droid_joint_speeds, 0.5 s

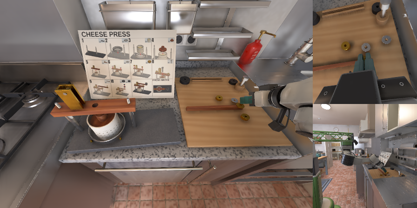R joints 101 89 -107 139 39 -57 65, 745 -263 71, 64 -14 -76, -21 -98 0, 7. Torso joints 358. Base. Head -14 48. Camera 519 176 410, 65 -16 -74, -24 -97 0

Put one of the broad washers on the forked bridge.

[0.02, -0.03, -0.02, 0.00, -0.06, 0.01, -0.01, 1.00, 0.000, 0.000, 0.000, 0.000, 0.00, 0.00]
